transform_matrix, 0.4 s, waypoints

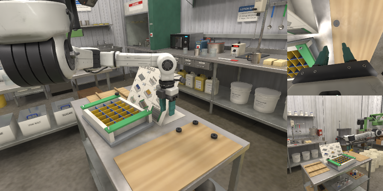R 762 122 149, 0 0 -100, 12 -99 0, 44. Base. Camera 331 -411 526, 46 79 -39, 85 -53 -7
matrix: 0.993 0.119 -0.001 0.762 0.119 -0.993 -0.004 0.122 -0.002 0.003 -1.000 0.149; gripper: 0.044
base: 0.000 0.000 0.000

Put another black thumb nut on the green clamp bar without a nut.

matrix: 0.878 0.478 -0.001 0.801 0.478 -0.878 -0.005 0.087 -0.003 0.004 -1.000 0.120; gripper: 0.048
base: 0.000 0.001 0.000
